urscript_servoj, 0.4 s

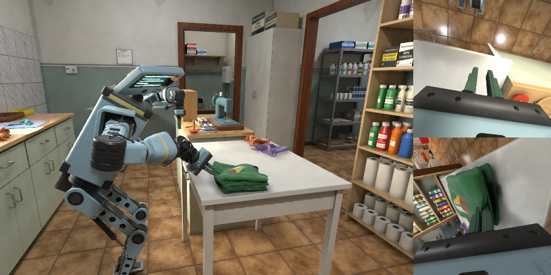R joints 108 94 -89 138 37 -50 154, 478 -389 885, 77 2 -64, -64 0 -77, 4. L joints 151 54 -100 129 -69 90 73, 386 219 975, 1 0 -100, 0 100 0, 20. Torso joints 337. Base. Camera 221 -1315 1291, 22 94 -25, 97 -22 1
servoj([1.8920, 1.6406, -1.5475, 2.4153, 0.6474, -0.8673, 2.6932]) # right
rq_move(245) # right
servoj([2.6406, 0.9455, -1.7537, 2.2504, -1.1992, 1.5695, 1.2794]) # left
rq_move(209) # left
set_torso([0.337])
set_base([0.000, 0.000, 0.0000])

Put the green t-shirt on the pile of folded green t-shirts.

servoj([1.8855, 1.6584, -1.5388, 2.4385, 0.6942, -0.8885, 2.6696]) # right
rq_move(255) # right
set_base([0.000, 0.000, 0.0001])
